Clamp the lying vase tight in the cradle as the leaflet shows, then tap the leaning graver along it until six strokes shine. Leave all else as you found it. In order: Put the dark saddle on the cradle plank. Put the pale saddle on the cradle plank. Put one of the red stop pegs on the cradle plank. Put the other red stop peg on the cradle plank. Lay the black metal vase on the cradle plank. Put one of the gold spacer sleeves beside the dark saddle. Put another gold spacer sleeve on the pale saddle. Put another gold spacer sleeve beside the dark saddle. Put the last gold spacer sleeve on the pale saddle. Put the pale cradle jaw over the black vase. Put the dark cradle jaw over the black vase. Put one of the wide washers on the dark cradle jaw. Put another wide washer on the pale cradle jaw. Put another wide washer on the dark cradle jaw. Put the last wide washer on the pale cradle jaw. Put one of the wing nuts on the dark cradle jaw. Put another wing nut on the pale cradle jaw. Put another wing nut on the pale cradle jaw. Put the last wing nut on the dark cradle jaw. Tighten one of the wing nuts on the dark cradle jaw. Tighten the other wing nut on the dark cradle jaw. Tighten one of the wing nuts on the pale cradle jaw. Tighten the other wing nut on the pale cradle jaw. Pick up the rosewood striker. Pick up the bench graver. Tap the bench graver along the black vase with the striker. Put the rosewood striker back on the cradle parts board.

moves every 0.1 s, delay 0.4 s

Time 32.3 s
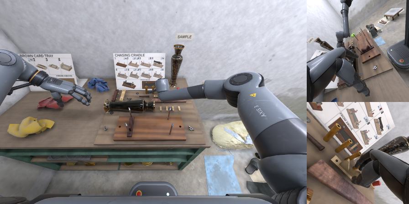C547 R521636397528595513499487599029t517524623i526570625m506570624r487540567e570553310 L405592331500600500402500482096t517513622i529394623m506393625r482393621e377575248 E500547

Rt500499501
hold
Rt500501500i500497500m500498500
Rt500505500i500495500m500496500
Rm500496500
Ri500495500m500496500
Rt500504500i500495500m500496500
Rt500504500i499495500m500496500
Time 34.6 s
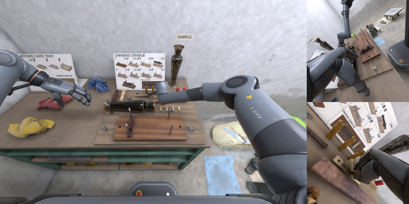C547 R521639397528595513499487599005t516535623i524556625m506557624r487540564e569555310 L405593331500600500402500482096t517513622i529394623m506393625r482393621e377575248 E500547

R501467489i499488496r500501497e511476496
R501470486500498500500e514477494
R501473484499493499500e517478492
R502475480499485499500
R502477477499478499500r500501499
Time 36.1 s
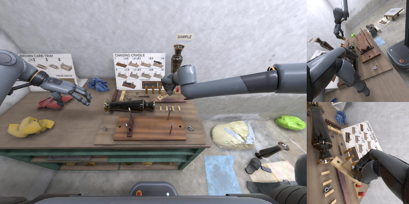C547 R523602368516595527435490575005t516535623i524556625m506557624r486542556e602527290 L405592331500600500402500482096t517513622i529394623m506393625r482393621e377575248 E500547

R503488465498475499500
R502490467498477499500e508492479
R501494469498477499500e510504485
R502500473498478499500e508508491
R501507481499484499500
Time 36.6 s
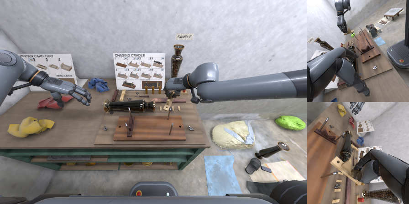C547 R524595347503595530407492536005t516535623i524556625m506557624r486542556e610517274 L405593331500600500402500482096t517513622i529394623m506393625r482393621e376575248 E500547

R500514488
R500514495
R500511498499500500500
hold
R501502500
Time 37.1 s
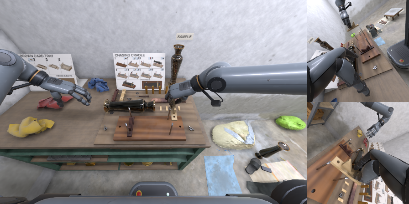C547 R524593333493596529400493499005t516535623i524556625m506557624r486542556e614517267 L405592331500600500402500482096t517513622i529394623m506393625r482393621e376575249 E500547

hold
R500500500
hold
hold
Rt504520493i499487495m500493497
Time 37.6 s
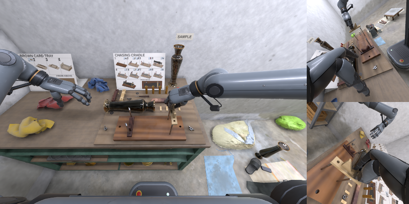C547 R525598331493596528400494497005t516535623i524556625m506557624r486542556e614518268 L405592331500600500402500482096t517513622i529394623m506393625r482393621e376575248 E500547

R500501500497500501500
R498503501494500502500
R497504502492500502500
R497504502492500502500
R498503501494500502500
R499503500
R500504499
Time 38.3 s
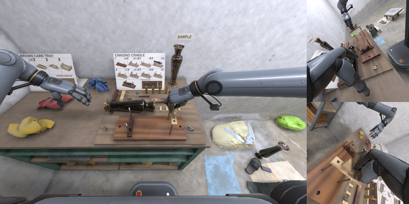C547 R524599331492597524400492498005t517535624i524556625m506557624r486542556e614519269 L405592331500600500402500482096t517513622i529394623m506393625r482393621e376575249 E500547

R500504499
R500504500
R500505500
R500505500
R500504500
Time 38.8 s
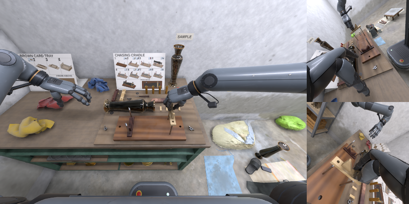C547 R523601331489598515401489499005t517535624i524556625m506557624r486542556e613520273 L405592331500600500402500482096t517513622i529394623m506393625r482393621e376575249 E500547

R501504500
R501505499
hold
R500501500e497496502
Re497496502
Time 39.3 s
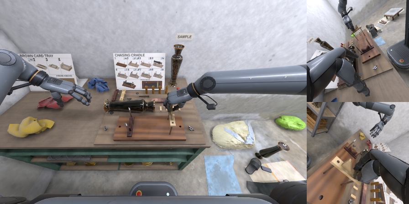C547 R523603331489598515401490499005t517535624i524556625m506557624r486542556e612521274 L405592331500600500402500482096t517513622i529394623m506393625r482393621e376575248 E500547

hold
R500500500
R500506500
R500514500
R500523500
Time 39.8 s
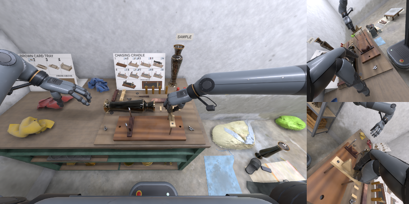C547 R523605331489598515401490499005t517535624i524556626m506557624r486542556e612520274 L405592331500600500402500482096t517513622i529394623m506393625r482393621e377575248 E500547

R500530500
R500533500
R500533500
R500530500e493508514
R502528501
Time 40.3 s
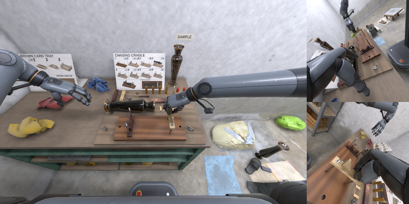C547 R523611331489598515401490499005t517535624i524556625m506557624r486542556e611522277 L405592331500600500402500482096t517513622i529394623m506393625r482393621e377575249 E500547

R500522501
R500515501
R501509501
R501507501
R500504501
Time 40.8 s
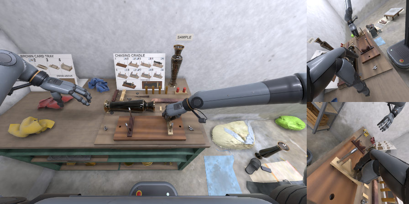C547 R523627332490598516401490498005t517535624i524556625m506557624r486543556e608528284 L405592332500600500402500482096t517513622i529394623m506393625r482393621e377575249 E500547

R500504501
hold
hold
R500503501t503513496i499491497m500496498
Rt501503499i500498499m500499499
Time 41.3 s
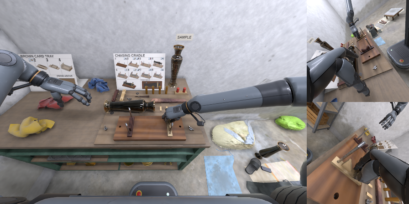C547 R523632332489598516401489498005t517535624i524556625m506557624r486542556e607530286 L405592332500600500402500482096t517513622i529394623m506393625r482393621e377575249 E500547

R500502501t500499500i500501500m500501500
Rt500499500i500502500m500501500
R500501501t500498500i500502500m500502500
R501498501t500498500i500502500m500503500
R500491501t500494499i501508499m500507500r500499502
R500483501t500489500i501513500m500512501r500498507
R500470501t500488500i501514500m500513501
R501460503r500497507e506485484
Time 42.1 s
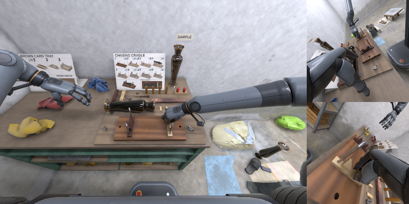C547 R523632331489598516401490499010t516532624i524558626m506559624r486542556e607530286 L405593331500600500402500482096t517513622i529394623m506393625r482393621e377575249 E500547

R503457509i500504499r500500508e506486484
R506459517500502500500r500500506
R509470526497510500500r500501502
R513483535496518500500r500500499
R516496543496522500500r500500498
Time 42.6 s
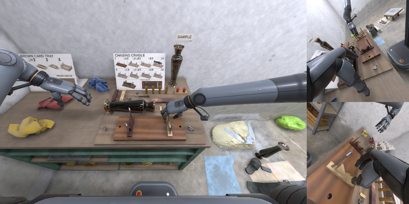C547 R524619332489598516401490499037t516520624i526573625m506574625r487539564e610525281 L405592331500600500402500482096t517513622i529394623m506393625r482393621e376575249 E500547

R517504547496522500500e486495516
R518508549496522500500e482495520
R519509550497521500500e480497521
R519510550497521500500e479499521
R519509549497521500500e477501523
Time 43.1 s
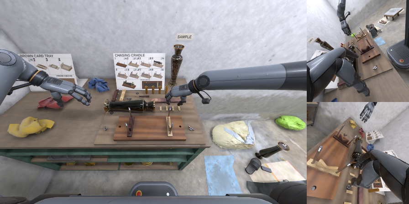C547 R530609349494599513404490525039t516519624i526574624m506574625r487540567e609521279 L405592331500600500402500482096t517513622i529394623m506393625r482393621e377575249 E500547

R519510549497522500500
R519510550497522499500
R519510550497521499500
R519509548497520500500
R517509541497518500500e473516520
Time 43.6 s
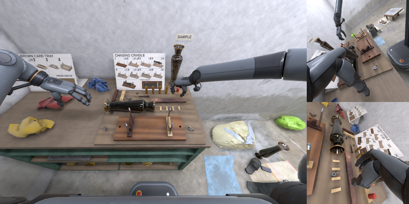C547 R540614375497600507421494561039t516519624i526574624m506574625r487540567e599521290 L405592331500600500402500482096t517513622i529394623m506393625r482393621e377575248 E500547

R513507534498515500500
R509504525499511499500
R506503516500507499500
R504502511500505499500
R503502507500503500500
